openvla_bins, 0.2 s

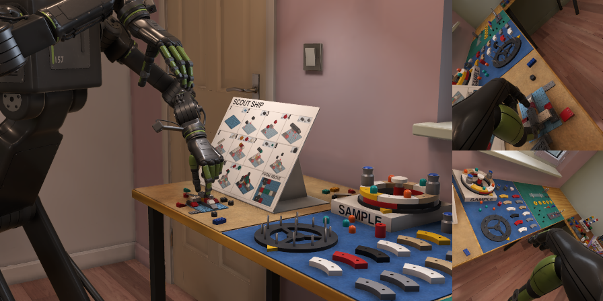R -132 -148 1250, 0 98 17, 91 7 -41, 96, tips 15 -12 123, 21 106 124, 4 106 125, -13 107 122, -28 104 102. L -63 105 1556, 2 98 18, -53 -14 84, 22, tips 15 -21 124, 15 -71 125, 7 -44 63, -10 -42 56, -22 -41 52. Base. Camera 416, -1 -98 -17

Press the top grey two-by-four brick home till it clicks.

128 128 128 128 128 128 255 128 128 128 128 128 128 128 128 128 128 128 128 128 128 128 125 123 132 128 128 128 58 128 128 128 128 127 128 128 128 131 128 129 132 128 129 131 128 128 128
